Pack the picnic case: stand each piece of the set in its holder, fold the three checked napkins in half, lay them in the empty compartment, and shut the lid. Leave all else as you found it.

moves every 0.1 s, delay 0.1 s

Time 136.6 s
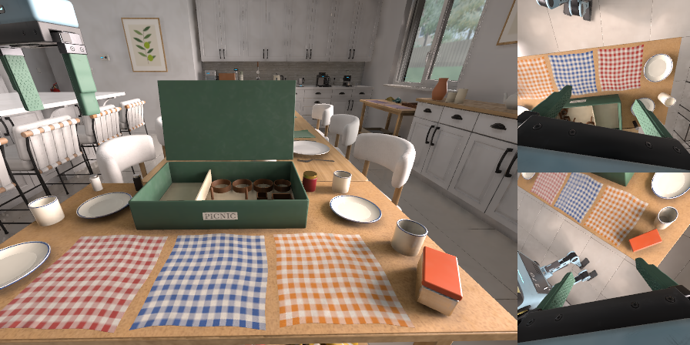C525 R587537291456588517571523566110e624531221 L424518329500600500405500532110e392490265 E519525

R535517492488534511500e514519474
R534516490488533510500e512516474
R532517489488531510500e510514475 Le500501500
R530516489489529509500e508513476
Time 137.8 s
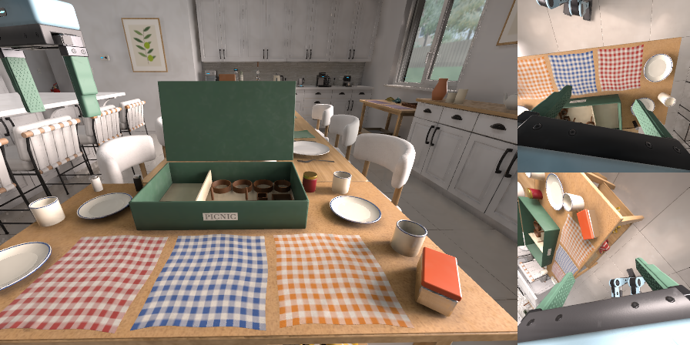C525 R621555278455582535567557453110e634547192 L425519329500600500405500532110e392490265 E519525

R503502498499504501500
R501501499
hold
hold
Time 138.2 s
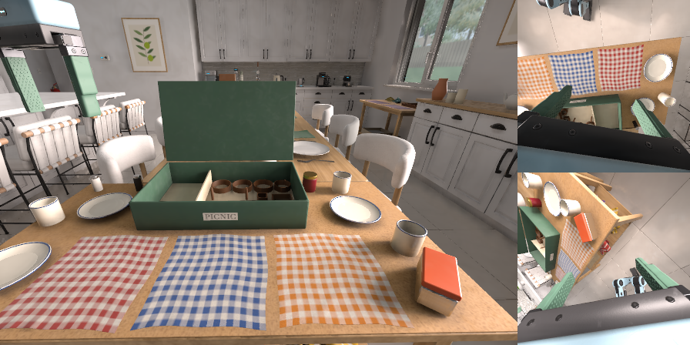C525 R622556277456582536564558449110e634547190 L425519329500600500405500532110e392490265 E519525

E500502
E499519
E496548
E493581
E490607
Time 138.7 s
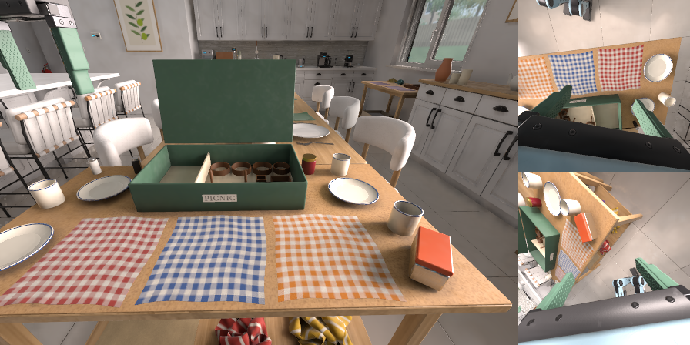C532 R621553279455582536564558449110e634544192 L424516329500600500405500531110e391487264 E518532

E489616
E490609
E493583
E496549
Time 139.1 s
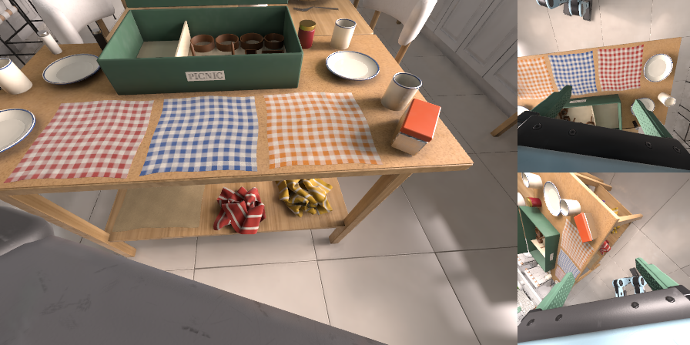C560 R619541289453582534567557452110e636532202 L419504329500600500404500527110e390475263 E516559

hold
hold
hold
hold
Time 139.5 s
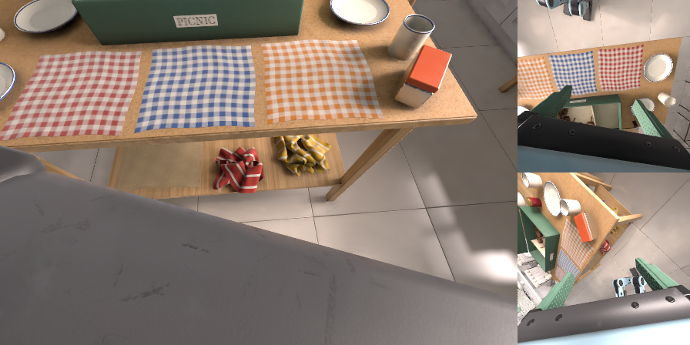C566 R618538292453582533567558453110e636530206 L418501330500600500403500526110e389473263 E515566

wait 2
E500496
E498478
E497455
E496438
E497443
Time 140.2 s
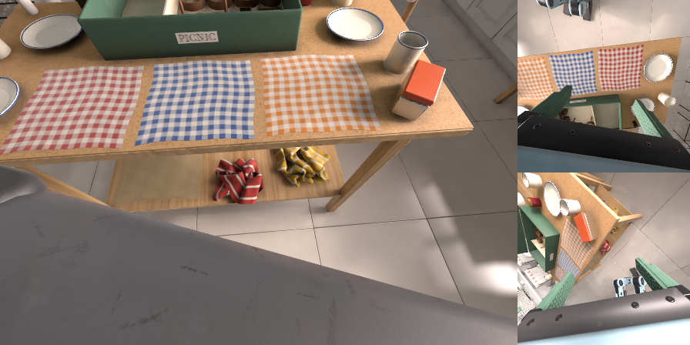C562 R618540291453582533567558454110e636531205 L417503328500600500403500525110e389475262 E515561

hold
hold
hold
hold
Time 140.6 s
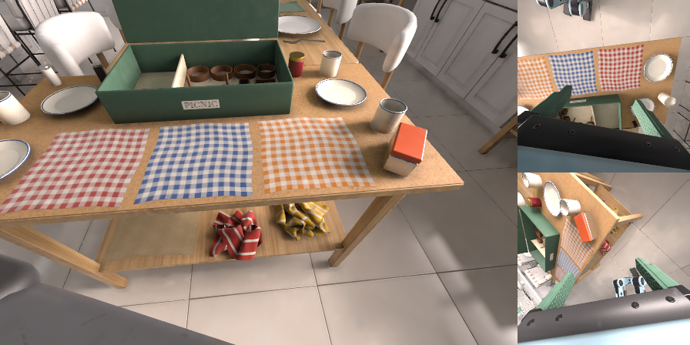C551 R617544290453582533568558454110e636536204 L416507325500600500403500524110e389479258 E514550

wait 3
B501499501
B507497504
B517493510
B527488516
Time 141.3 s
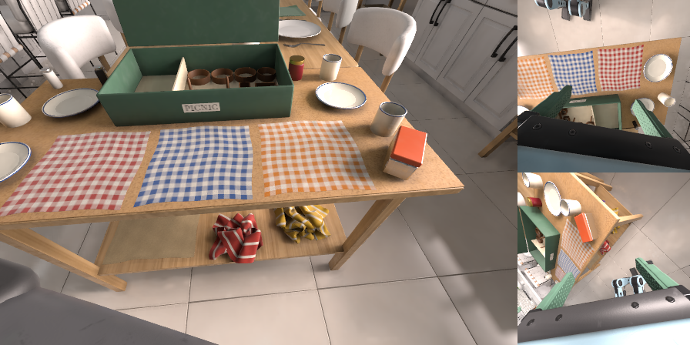C550 R617544290453582533568558454110e637536204 L416507325500600500403500524110e389479259 E514550

B535484522
B543481526
B550479530
B555477534
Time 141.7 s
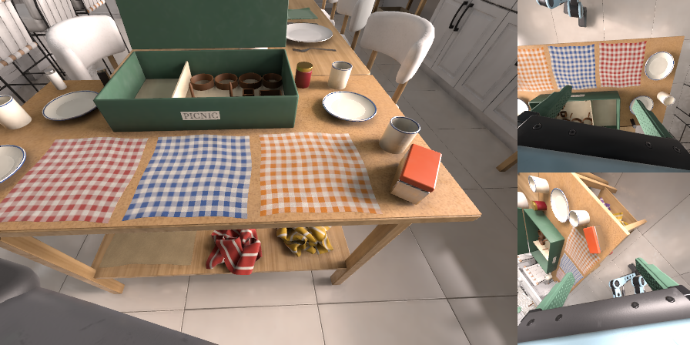C550 R617544290453582533568558454110e636536204 L416507325500600500403500524110e389479259 E514550

B558475536
B560474537
B561474537
B560475536
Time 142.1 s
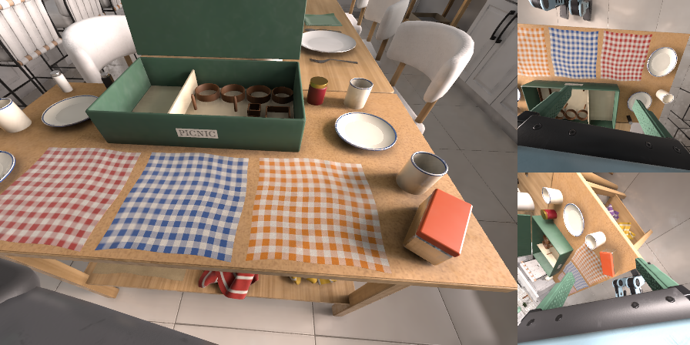C550 R617545290453582533568557454110e636536204 L416507325500600500403500524110e389479258 E514550

B556476535
B552478532
B545481528
R499499499500500500500 B538483524
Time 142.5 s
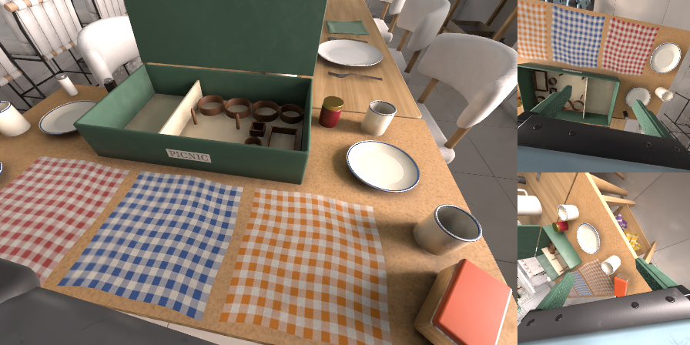C551 R617545290453582532568557454110e636536204 L416508325500600500403500524110e388479258 E514550

R499499499 B530486519
B521490513
B511495507
hold
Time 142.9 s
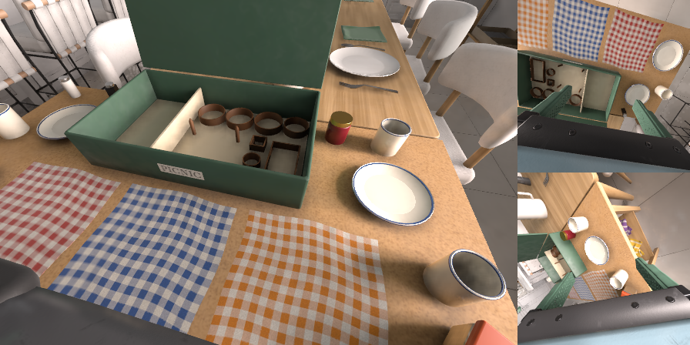C551 R617545290452582532568557454110e636536204 L416507325500600500403500524110e388479258 E514550

hold
hold
hold
hold
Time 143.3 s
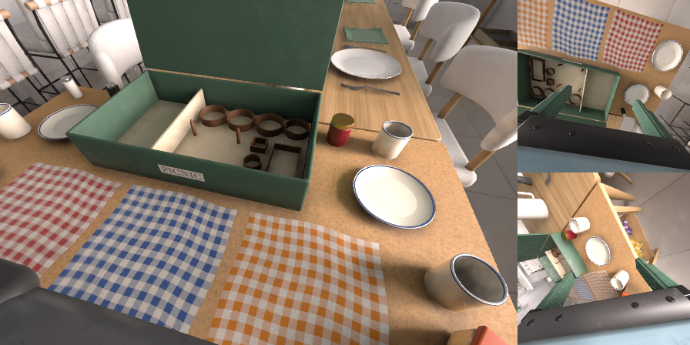C550 R617544290453582532568557454110e636536204 L416507325500600500403500524110e389479258 E514550

hold
hold
R495507502501499501491
R489515505502497503476
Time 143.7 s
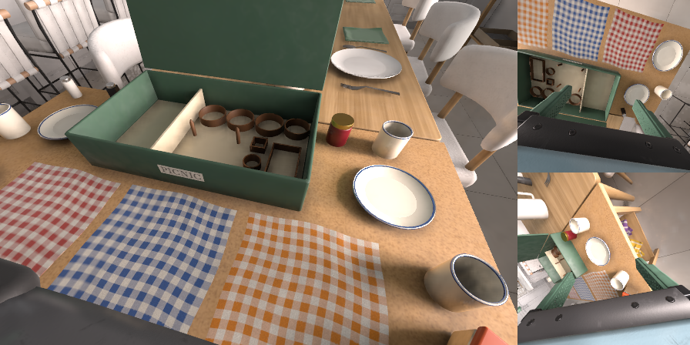C551 R617545290452582533568558454110e636536204 L416507325500600500403500524110e389479258 E514550

R483523507502495504500
R479528509502495505474
R477530510503495506500
R477530509503494506482
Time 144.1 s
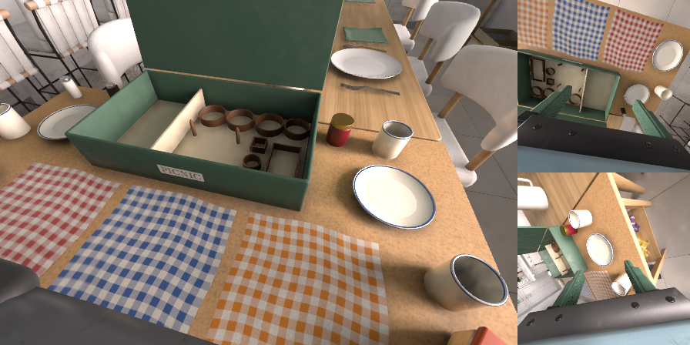C551 R609556293445577532567564461070e637539203 L416508325500600500403500524110e389479258 E514550

R477531509503494506500
R477531510503494506483
R478530509503494505500
R479530508503495505493
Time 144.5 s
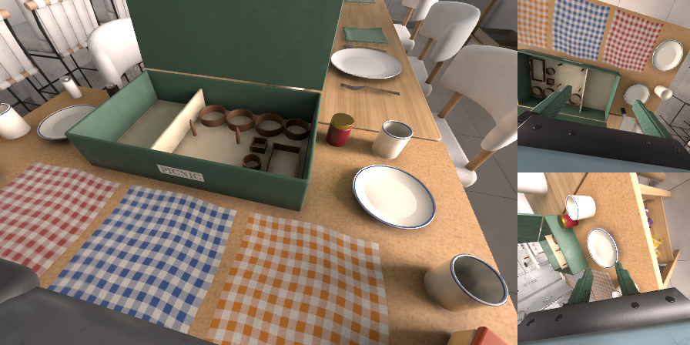C551 R598569297435570529564571470039e636544205 L416507325500600500403500524110e389479258 E514550

R481533507
R483534506501499501495
R484532504e499506503
R487528503500501500497
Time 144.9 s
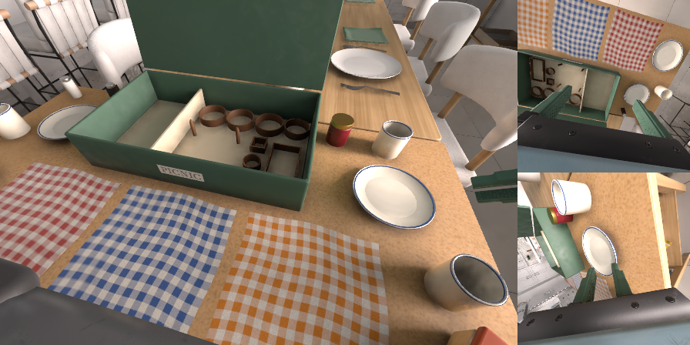C551 R590584300431567528562574474028e636549207 L416507325500600500403500524110e389479258 E514550

R490520503
R493514502500500500500
R497507501
hold
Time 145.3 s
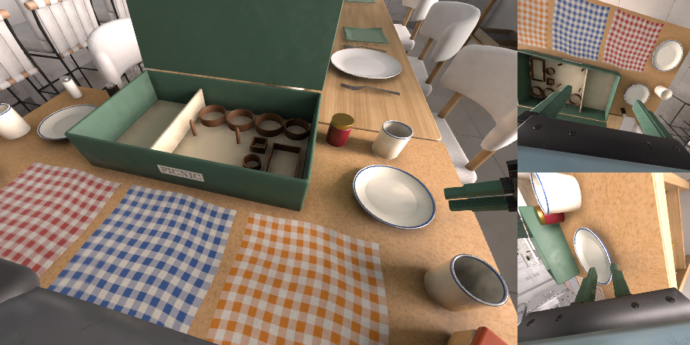C551 R586592301431567528562574474025e635552209 L416508325500600500403500524110e389479258 E514550

hold
hold
R500501500
R500503500
R500505500
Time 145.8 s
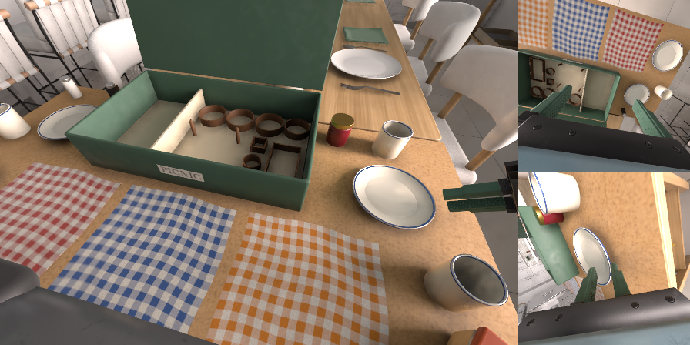C551 R586593301431567529562574474025e635552209 L416508325500600500403500524110e389479258 E514550

R500506501
R500506501
R500505500
R500504499
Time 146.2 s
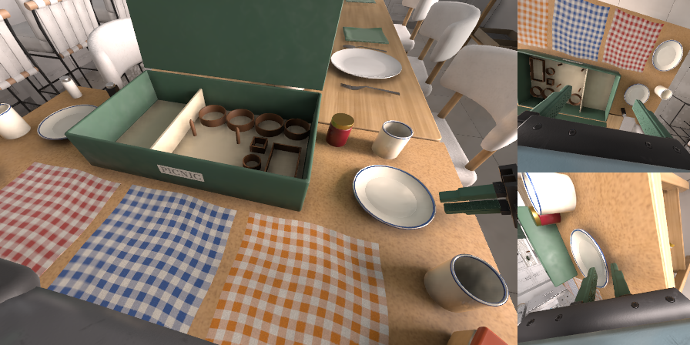C551 R586595301431567529562574474025e635553209 L416508325500600500403500524110e389479258 E514550

hold
R500502500
hold
R500502500
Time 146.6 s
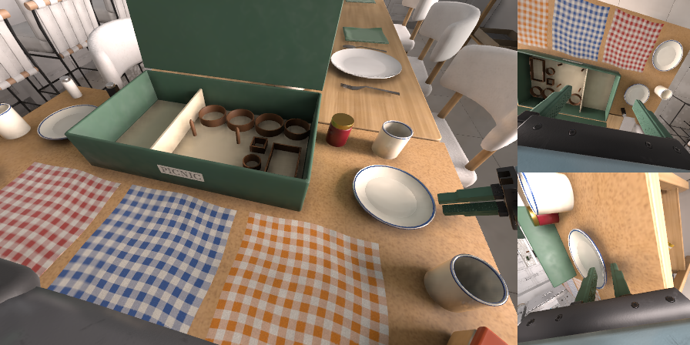C551 R586596301431567529562574474025e635553209 L416508325500600500403500524110e389479258 E514550

R500502500
R500502500
R500502500
hold
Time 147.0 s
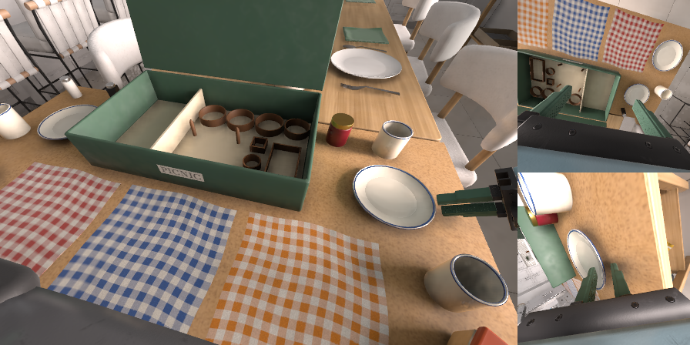C551 R586597301431567529562574474025e635553209 L416508325500600500403500524110e389479258 E514550

R500502500
hold
R500502500
hold
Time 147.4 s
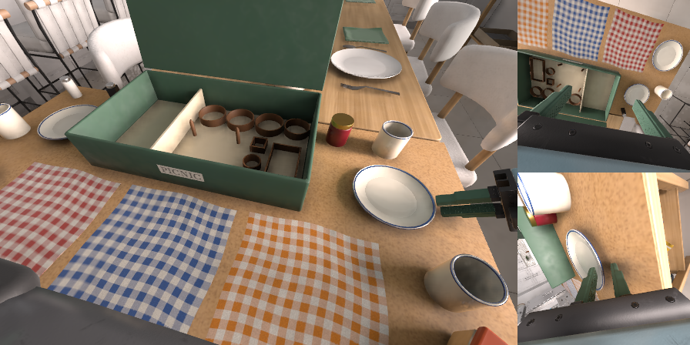C551 R586598301431567529562574474025e635553209 L416508325500600500403500524110e389479258 E514550

R500502500
hold
R500500500
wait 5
R498500501
R496499501
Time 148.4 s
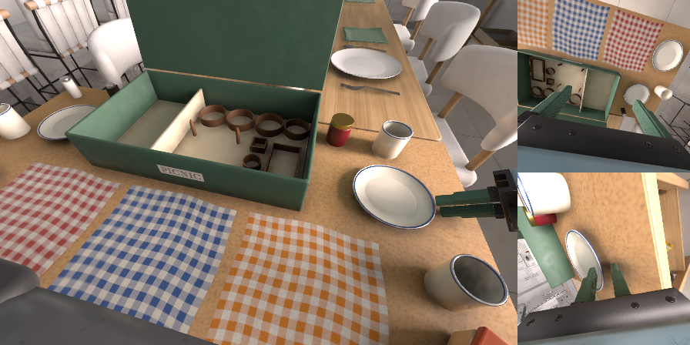C551 R586598301431567529562574474025e635554209 L416508325500600500403500524110e389479258 E514550

R494499502
R493500503
R493500503
R494500503
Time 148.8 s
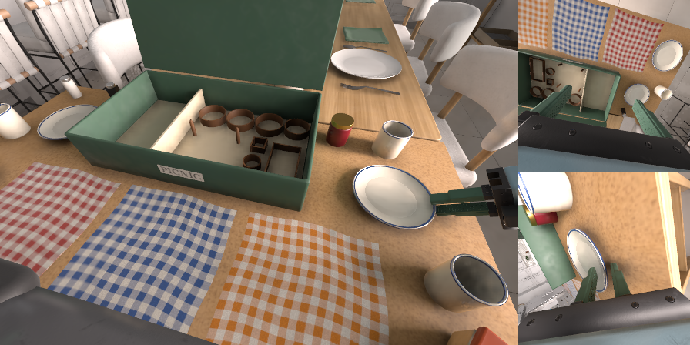C551 R583598302431567529562574474025e635554210 L416508325500600500403500524110e389479258 E514550

R495500503
R496500502
R496500501
R497500501
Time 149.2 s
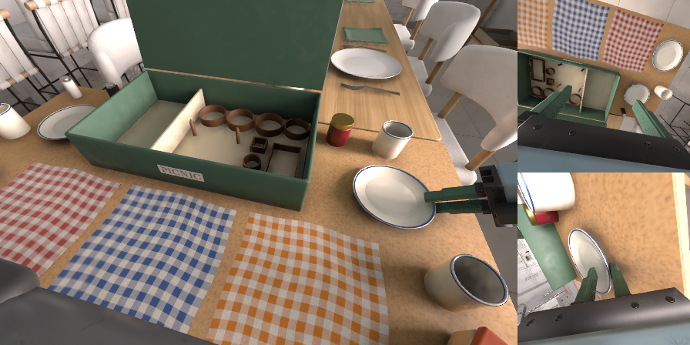C551 R581598303431567529562574474025e634554212 L416508325500600500403500524110e389479258 E514550

R498500501
hold
hold
R499500500
R498500501500500500494
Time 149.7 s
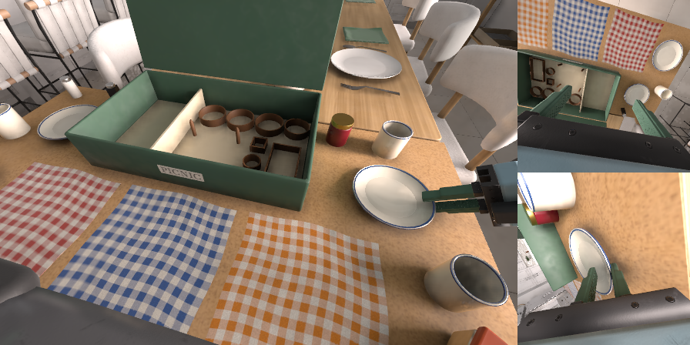C551 R580598303431567529562574474026e634554212 L416507325500600500403500524110e389479258 E514550

hold
hold
hold
R500500500500500500493
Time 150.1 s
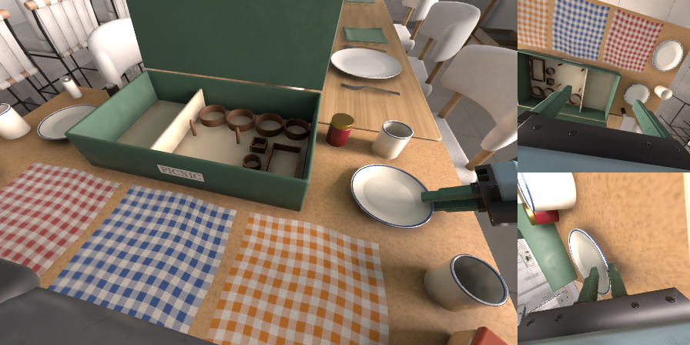C551 R580598303431567529562574474020e634554212 L416508325500600500403500524110e389479258 E514550

hold
R500500500500500500487
hold
hold
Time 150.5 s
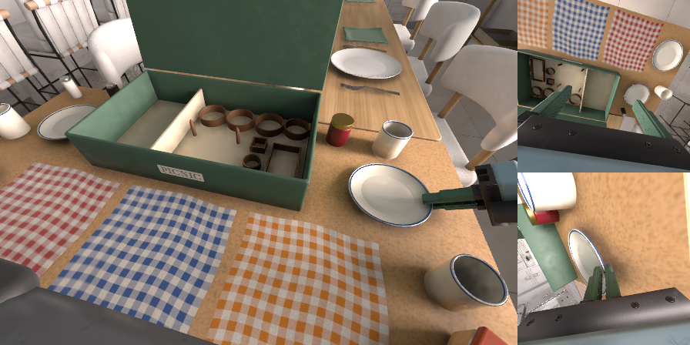C551 R580597304431567529562574474007e634554212 L416507325500600500403500524110e389479258 E514550

hold
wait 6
R500499499
R500497499
R500494500
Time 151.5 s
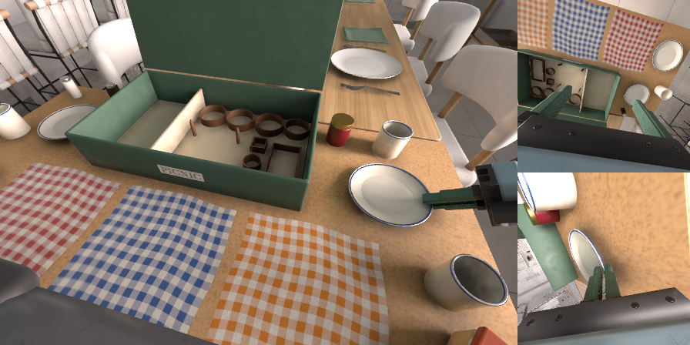C551 R580597303431566529561575474007e634554212 L416508325500600500403500524110e389479258 E514550

R501492500
R501490500
R500488500
R500487500
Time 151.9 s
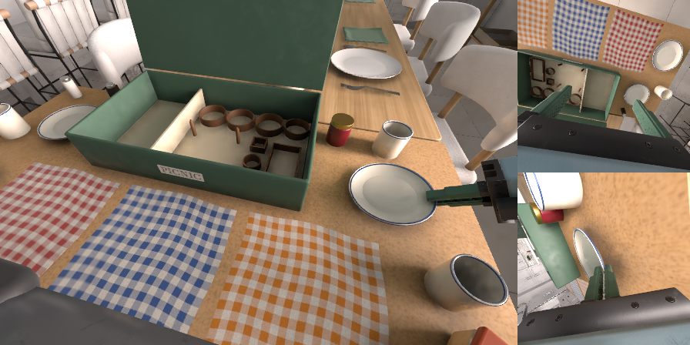C551 R580594303431566529561575474005e634553212 L416508325500600500403500524110e389479258 E514550

R500486500
R500488500
R500490500
R500493500
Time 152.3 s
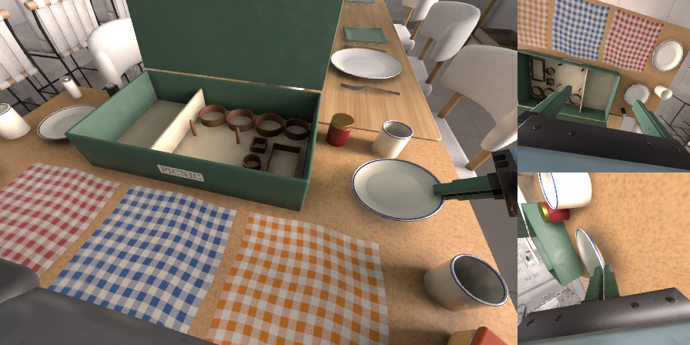C551 R580589303432567528562574474005e635552212 L416507325500600500403500524110e389479258 E514550

R500496500
R500498500
hold
hold
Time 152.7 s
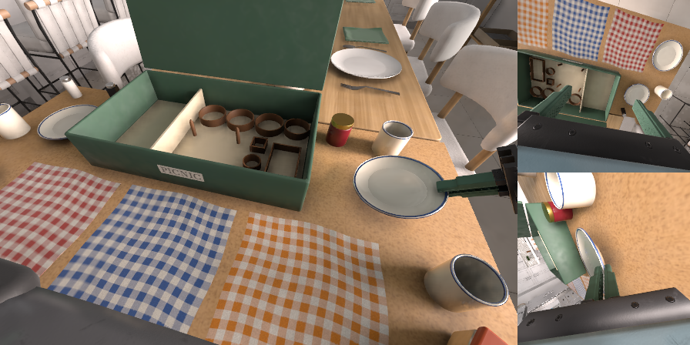C551 R580587303432567528562574474005e635551212 L416508325500600500403500524110e389479258 E514550

R499491501
R497482501
R495473501
R494467502
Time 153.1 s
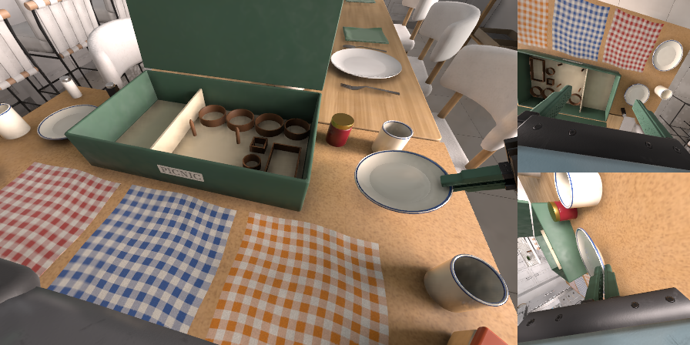C551 R579581304432567529562574474005e635550213 L416508325500600500403500524110e389479258 E514550

R493465503
R493466503e499488507
R490470504e498488509
R487474505
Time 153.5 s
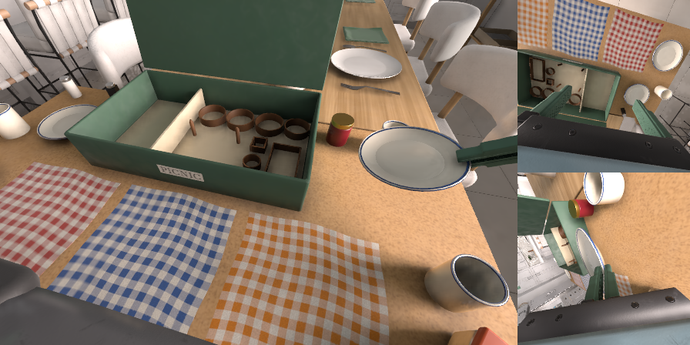C551 R576566305432567529562574474005e634545216 L416507325500600500403500524110e389479258 E514550

R482479506501499501500
R478484507501498501500
R473490509500498501500
R471495510500498501500
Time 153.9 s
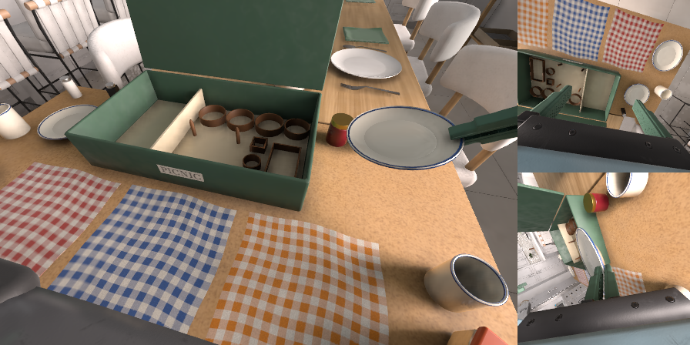C551 R567558308431567528562574476005e632543222 L416507325500600500403500524110e389479258 E514550

R468498510
R467499511500499501500
R466499511500498501500
R465499511501498501500e487495523
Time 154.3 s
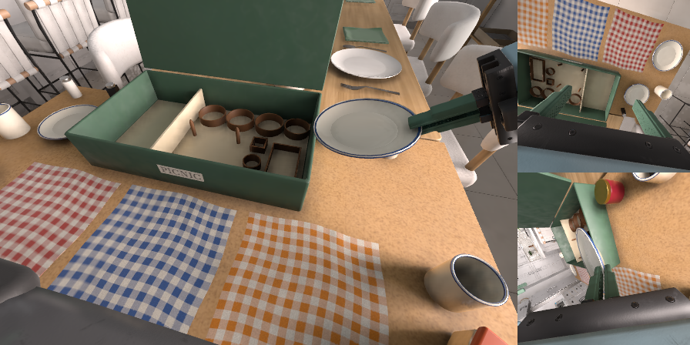C551 R553557313430566526562575477005e628542232 L416507325500600500403500524110e389479258 E514550

R466500511501498500500
R467499511500498501500
R466499511500498501500
R466500511
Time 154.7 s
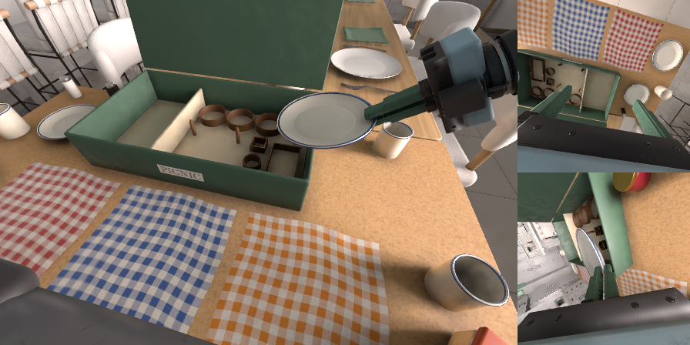C551 R538557318428566524562575479005e621540242 L416507325500600500403500524110e389479258 E514550

R466500511500499501500
R466499511501498501500
R467499511501498501500
R466499510500498501500
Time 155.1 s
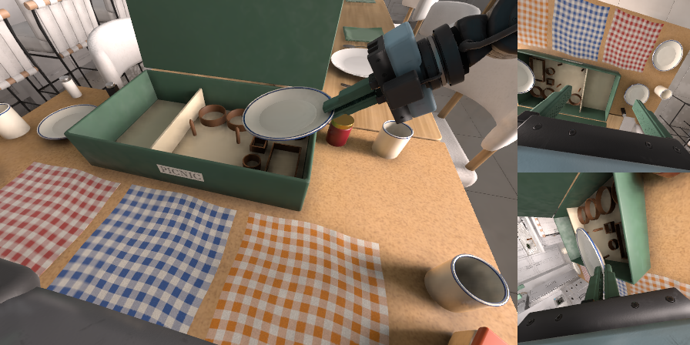C551 R523557323428565522563576481005e613540253 L416507325500600500403500524110e389479258 E514550

R466500511
R466500511500498500500
R466499511501498501500
R466499511501498501500
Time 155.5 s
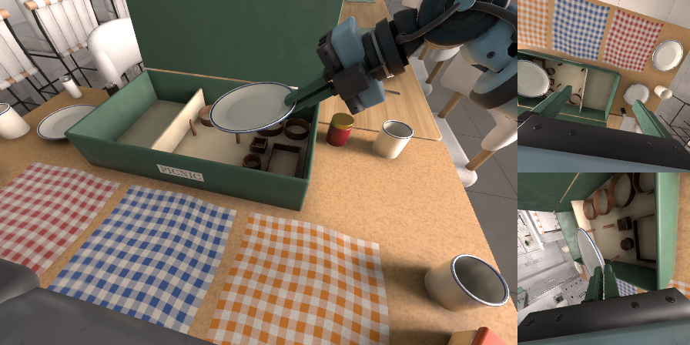C551 R508557327427565520563576483005e602539262 L416507325500600500403500524110e389479258 E514550

R466500511
R466500511500499501500
R467500511500498501500
R468501510
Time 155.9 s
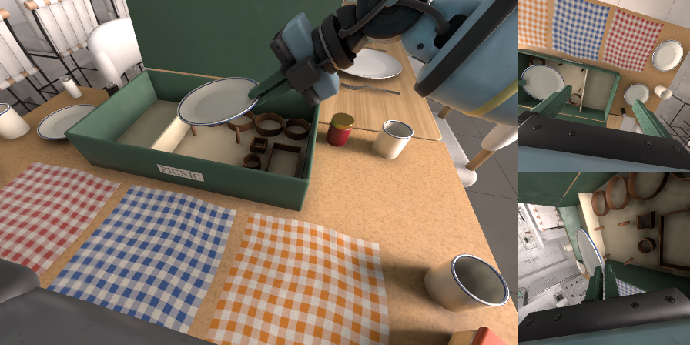C551 R492557333426565518563576484005e589538269 L416507325500600500403500524110e389479258 E514550

R474507508501499501500
R481515506
R489523504
R495526502500500500500e496509502
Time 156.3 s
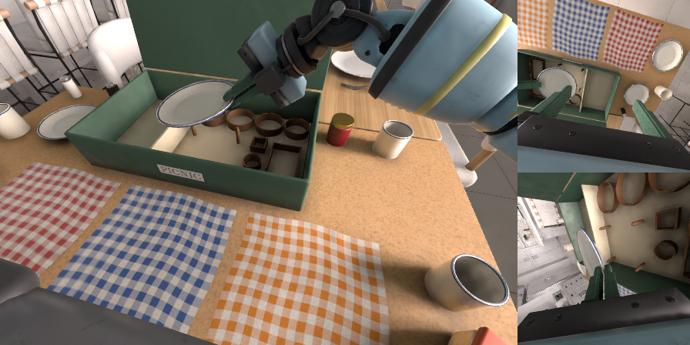C551 R482562336425564517562577486005e578540273 L416507325500600500403500524110e389479258 E514550

R498521501
R499514500
R499507500
hold
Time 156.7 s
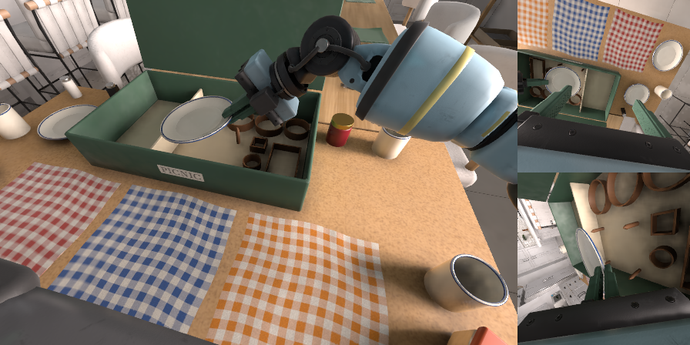C551 R481570336425564517563577486005e577544274 L416508325500600500403500524110e389479258 E514550

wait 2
R500501500
R500503500
R500505500
R500506500
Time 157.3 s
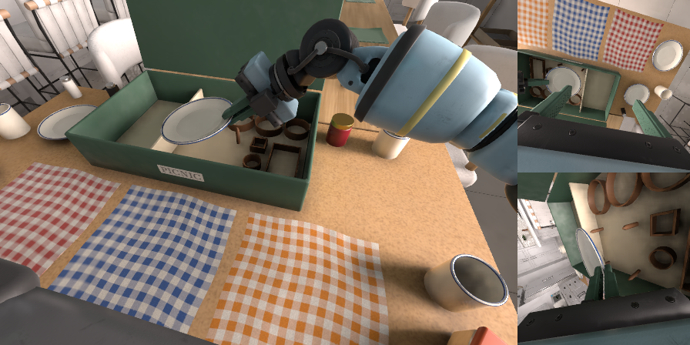C551 R481571336425564517563577486005e577544274 L416508325500600500403500524110e389479258 E514550

R499506499
R499505499
R500505500
R500505500
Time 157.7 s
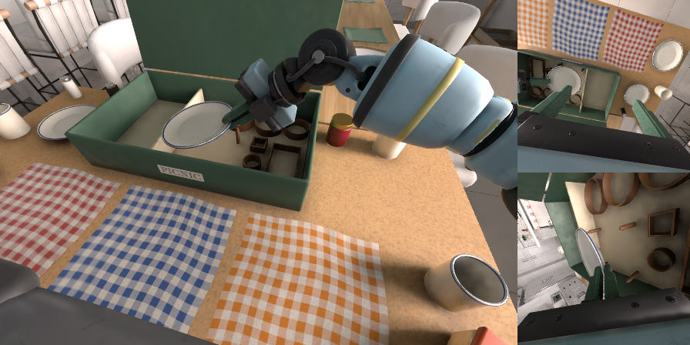C551 R480574336425564517563577486005e577546274 L416508325500600500403500524110e389479258 E514550

R500505500
R500505500
R500505500
R500506500
